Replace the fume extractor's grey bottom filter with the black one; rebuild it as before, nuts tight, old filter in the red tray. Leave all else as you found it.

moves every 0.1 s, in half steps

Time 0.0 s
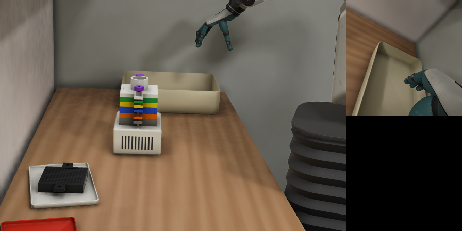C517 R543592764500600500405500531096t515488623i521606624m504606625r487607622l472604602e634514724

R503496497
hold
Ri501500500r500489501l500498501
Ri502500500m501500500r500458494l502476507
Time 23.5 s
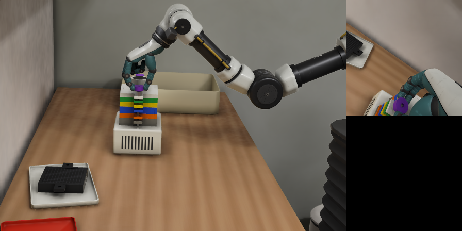C517 R482603649501600500400501502019t516530624i524565625m507563625r490540563l479539557e571599648

R504496499498378501500r500500497l501501498
R504496499498390501500r500500497l500500498
R504496499498400501500t500515495i499493498m499493497
R504496499500420500500t500506498i499497499m500497499r500501500
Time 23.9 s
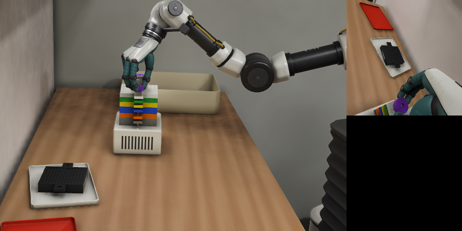C517 R482603649500600501435500424019t515530624i524565625m506563625r490540559l479540554e566588658

R504496499500440500500t500499500i500501500m500501500r500500502l500500501
R502496499500454500500t500497500i500503500m501503500
R504496499500464500500t500496500i500505500m500505500
R506496498500480500500
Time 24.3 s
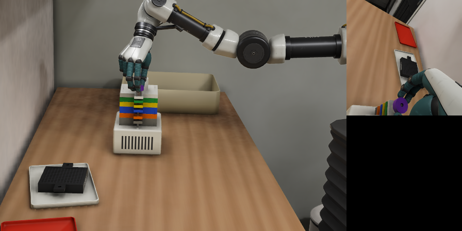C517 R481603649500600500465500406025t515527624i524568625m507566625r490540561l479540555e563571658

Rt500497500i500502500m500503500r500500501l501500501
Rm500502500r500500502l501499502
Rt500498500r500501503l501499503
R506496498500500500500r500501503
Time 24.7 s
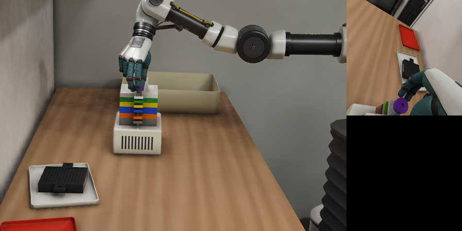C517 R482603649500600500468500405031t515524624i524570625m507570625r491540563l479539557e563569658

Ri500501500r500500502l500500502
R504494499500504500500r499500502l500500502
R506494498500512500500
R506496498500526500500
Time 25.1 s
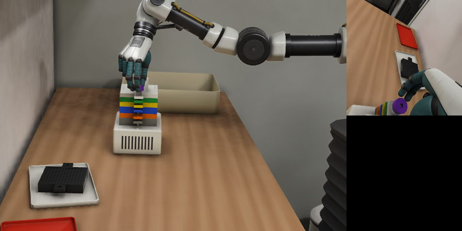C517 R482602649500600500463500407032t515523624i524571625m507570625r490540565l479539559e563571658

R507498497500544500500r500500501
R506498498500558500500
R506496498500568500500
R505496496500588500500
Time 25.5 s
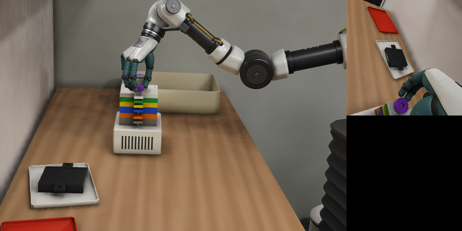C517 R482602649500600500429500430032t515523624i524571625m507570625r490540566l479539559e566588659

R503496497500608500500
R503498497500618500500
R503496497501620502500
R503496497500624500500
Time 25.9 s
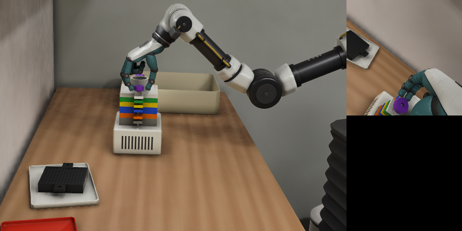C517 R482603649500600499400500502032t515523624i524571625m507570625r490540566l479539559e571600648

R502496495502622499500
R500496496502622499500
R500496496502618499500t500503500i500496500m500496500
R501494497502602499500
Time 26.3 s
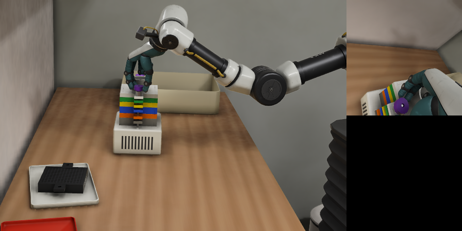C517 R482603649500600499433501574029t515524624i524569625m507568625r490540566l479539559e570594635

R504494499504576499500m500496500
R504494499502534499500t500503500i500496500m500496500
R504496499500492500500i500496500m499500500
R504496499500446500500t500502501i500496500m500501500
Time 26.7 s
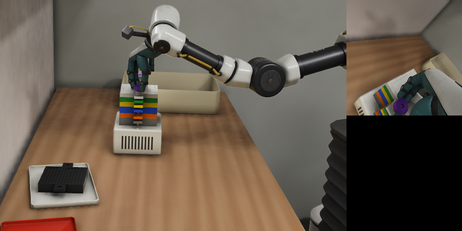C517 R482602649500600500445500584024t515527624i524566625m506566625r490540566l479539559e568587632

R504498499500414500500t500503501i500501500
R504496500500392500500t500503500
R504496500500382500500t500504499i499497499m500497499
R503496501501378502500t500510497i499492499m499493498r500500497l500500498
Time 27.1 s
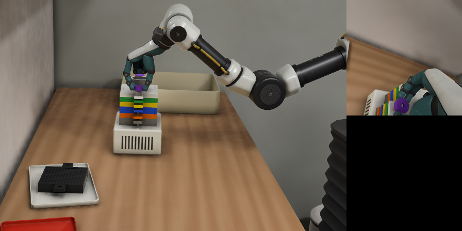C517 R482602649501600500403501526022t516529624i524566625m507567625r490540566l479539559e571598640

R503496501501376502500t501517494i498489497m499490496
R503496501500378500500t501519493i499489497r500500497l501500497
R503496501500378500500t501520493i499489497m500490497r500500497
R503494501498388501500t500519493m500491497r500500497l501501498
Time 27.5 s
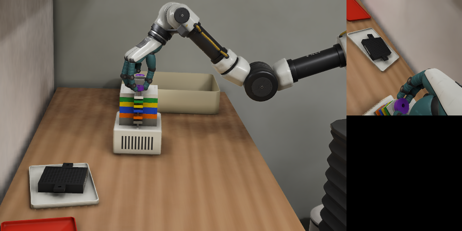C517 R482603649500600501416501446019t517531624i524564625m506565625r490540562l479539556e569596654

R503494501498396501500t500519494i498490497l500500498
R502496499497414499500t500509498i499495499m500496499r500500499l500500499
R502496499497436499500t500499500i500501500m500500499r500500502l500499501
R502496499500452500500t500498500i500503500m500503500r500500502
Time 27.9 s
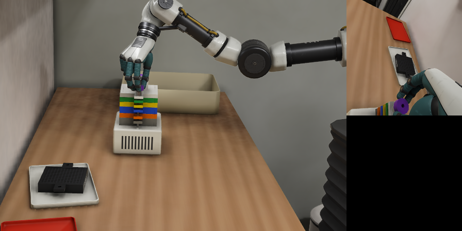C517 R482602649500600500455500411021t517529624i524565626m506565625r490540562l479539556e564580659

R502496499500464500500t500496500i500505500m500505500
R504496499500488500500
R504496499500516500500m500502500
R506498500500542500500i500502500
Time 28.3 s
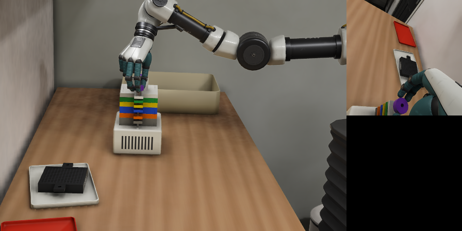C517 R482602649500600500461500408028t517526624i524569626m506569625r490540563l479539556e563575658

R506494498500556500500t499498500r500500502l500500502
R507496497500566500500t498498500m500501500
R505496496500586500500r500500502
R503498497500608500500r500500502l500500502
